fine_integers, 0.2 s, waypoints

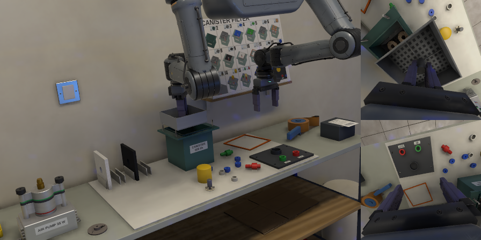R 195 -230 238, 0 0 -100, 0 100 0, 94. L 312 116 260, 2 -2 -100, -70 71 -3, 23. Base. Camera -977 865 651, 84 -48 -27, -52 -85 -9
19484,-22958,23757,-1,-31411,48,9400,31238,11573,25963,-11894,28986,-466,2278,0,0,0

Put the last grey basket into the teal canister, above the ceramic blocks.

19522,-23011,23760,-4,-31414,3,9400,37529,6183,23569,-12249,28969,-45,1421,-12,-5,0
